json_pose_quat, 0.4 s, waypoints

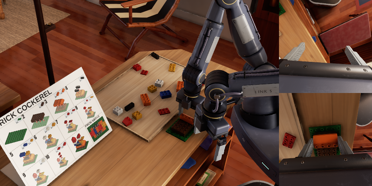R 307 -287 46, 0 -1 -100, -50 86 -1, 63. L 443 41 269, 0 0 -100, 0 100 0, 110. Base. Camera 929 653 1084, -30 -71 -64, -92 38 1
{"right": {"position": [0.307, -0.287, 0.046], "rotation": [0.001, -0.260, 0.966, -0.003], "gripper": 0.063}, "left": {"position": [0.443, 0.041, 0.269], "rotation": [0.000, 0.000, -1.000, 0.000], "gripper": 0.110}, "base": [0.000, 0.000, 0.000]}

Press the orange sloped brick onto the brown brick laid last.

{"right": {"position": [0.307, -0.287, 0.030], "rotation": [0.000, -0.261, 0.965, -0.002], "gripper": 0.053}}
